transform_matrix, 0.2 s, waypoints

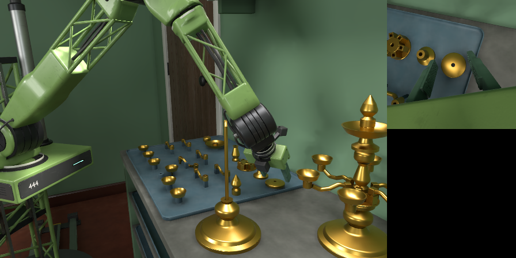R 922 165 794, 18 59 -79, 96 -29 0, 64. Base. Camera 1014 -697 1170, -37 89 -25, 93 37 -5
matrix: 0.226 0.958 0.178 0.922 0.754 -0.287 0.591 0.165 0.617 0.001 -0.787 0.794; gripper: 0.064
base: 0.000 0.000 0.000

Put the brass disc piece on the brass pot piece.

matrix: 0.226 0.958 0.178 0.922 0.753 -0.288 0.592 0.165 0.618 0.001 -0.786 0.781
